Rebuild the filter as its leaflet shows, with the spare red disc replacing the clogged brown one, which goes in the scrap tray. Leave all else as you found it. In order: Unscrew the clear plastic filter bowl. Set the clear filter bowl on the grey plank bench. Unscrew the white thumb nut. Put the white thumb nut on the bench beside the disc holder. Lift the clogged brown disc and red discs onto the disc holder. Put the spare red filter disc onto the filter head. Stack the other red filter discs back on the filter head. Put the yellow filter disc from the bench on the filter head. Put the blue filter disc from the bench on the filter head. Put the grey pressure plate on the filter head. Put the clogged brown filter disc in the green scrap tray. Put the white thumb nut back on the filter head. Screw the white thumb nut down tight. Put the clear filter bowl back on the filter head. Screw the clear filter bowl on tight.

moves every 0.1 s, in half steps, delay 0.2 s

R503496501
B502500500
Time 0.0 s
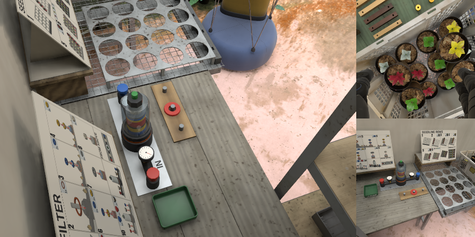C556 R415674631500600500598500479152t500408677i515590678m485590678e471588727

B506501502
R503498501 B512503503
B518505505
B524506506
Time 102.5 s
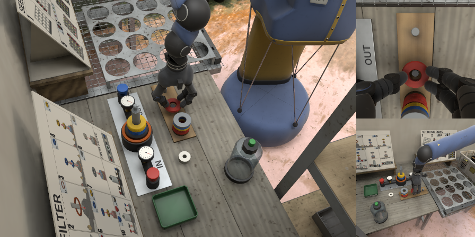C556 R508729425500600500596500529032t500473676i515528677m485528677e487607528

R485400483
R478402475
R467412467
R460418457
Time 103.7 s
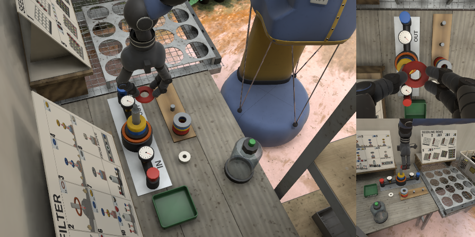C556 R483688398501600501596499529032t500473676i515528677m485528677e510588506

R493496495
R500496500
hold
hold
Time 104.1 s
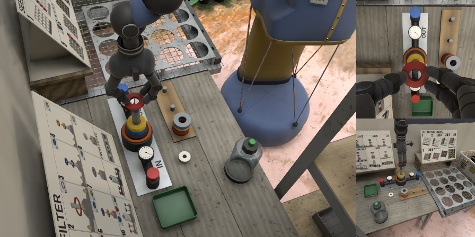C556 R479688394500600500596499529032t500473676i515528677m485528677e511588503

R503506501
R503516501
R504532503
R504542503
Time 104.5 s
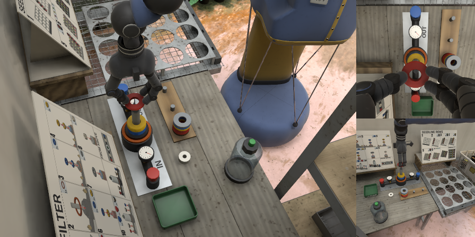C556 R480689394500600500596500529032t500473676i515528677m485528677e510589503

R504548503
R502548504
R502550504
R503550501
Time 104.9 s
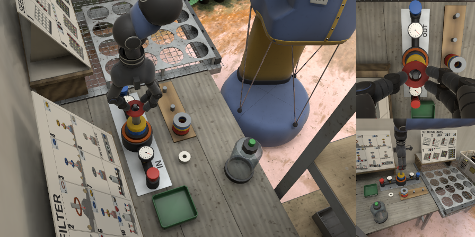C556 R480699394500600500596500529032t500473676i515528677m485528677e506594503

R504544503t500506498i500495499m500495499
R504538503t500504498i500497499m500497499
R503526501
R501512502
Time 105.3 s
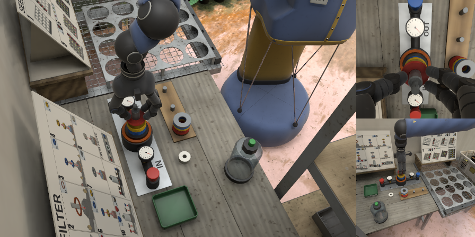C556 R480710394500600500596500529032t500473676i515528677m485528677e502599502

R502502504t500504499
Ri500496499m500496499
Rt500506499i500495499m500495499
Rt500507498i500494499m500494499
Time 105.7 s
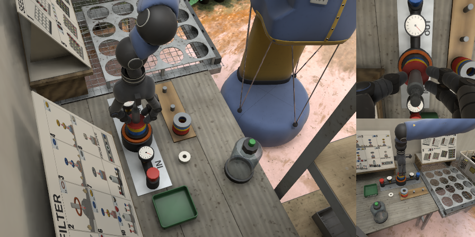C556 R480713394500600500596500529032t500473675i515528677m485528677e501600502

hold
R503500501500498500500t500501499i500500499m500499499
R503500501500496500500t500489501i500510501m500510501
Rt500481502i500517501m500517501
R502496504500498500500t500479502i500516501
R502484504t500484500
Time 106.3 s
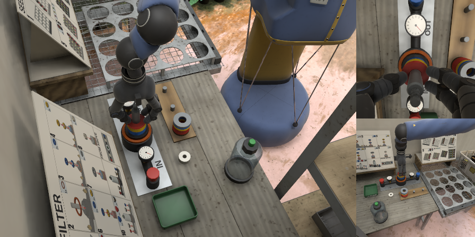C556 R480713394500600500595500530041t500470675i515533678m485533678e501600502

R502464504t500495500
R504434503
R504412503t500502500
R508404503
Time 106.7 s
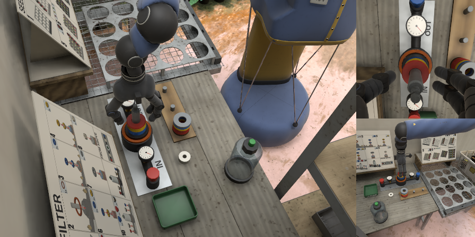C556 R480709394500600500595500531071t500451677i515545678m485545678e503597503

R517414507
R540440513
R566468520
R586494528
